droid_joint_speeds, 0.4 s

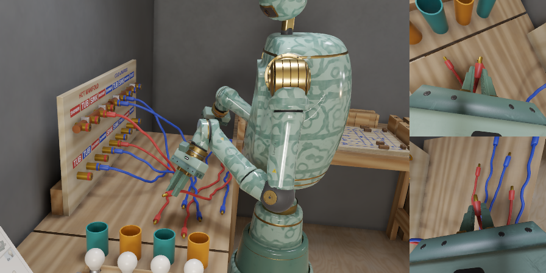R joints -15 -3 0 143 15 -119 99, 306 -320 929, 38 -39 -84, -89 -39 -22, 15. L joints 0 17 -30 132 30 -137 128, 350 231 909, 42 36 -83, 76 -64 11, 15. Torso joints 394. Base. Camera 165 1324 1460, 9 -94 -32, -99 -11 6

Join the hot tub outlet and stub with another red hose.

[0.27, 0.02, -0.79, -0.04, 0.07, -0.33, 0.17, 1.00, 0.87, 0.23, -0.21, -0.63, 0.52, 0.56, -0.91, 1.00, 0.000, 0.000, 0.000, 0.000]
